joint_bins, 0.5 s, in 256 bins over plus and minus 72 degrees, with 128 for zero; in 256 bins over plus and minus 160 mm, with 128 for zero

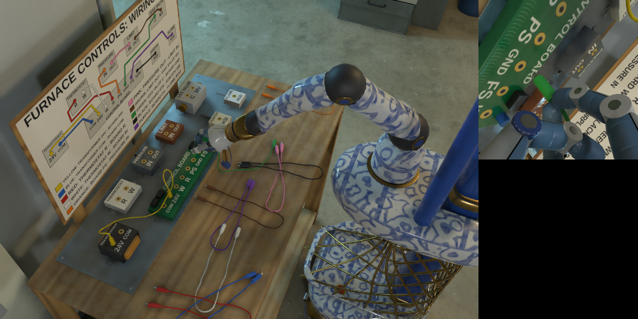R joints -46 41 -33 112 -22 -21 41, 654 193 935, 76 19 -62, 60 15 78, 13, tips 0 28 103, 8 -1 142, -7 -3 141. Torso joints 538. Base. Camera 127 1029 2071, 26 -58 -77, -91 -41 1

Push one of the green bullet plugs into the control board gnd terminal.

133 128 133 125 122 134 130 24 128 128 128 128 128 128 128 128 128 128 128 128 128
